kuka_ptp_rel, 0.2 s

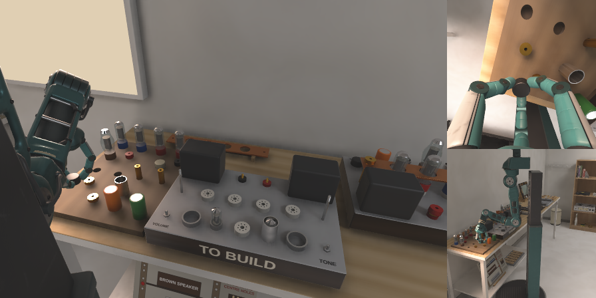R joints 5 -13 124 34 -88 125, 336 39 86, 1 1 -100, -57 -82 -1, 24, tips 0 -20 151, 17 10 152, -18 10 152. Torso joints 762. Base. Camera -251 -203 497, 83 -19 -52, -21 -98 2

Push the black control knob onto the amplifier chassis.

PTP_REL {A1 11.45, A2 -0.78, A3 4.54, A4 2.36, A5 -6.82, A6 -3.10}
GRIP(9.0)
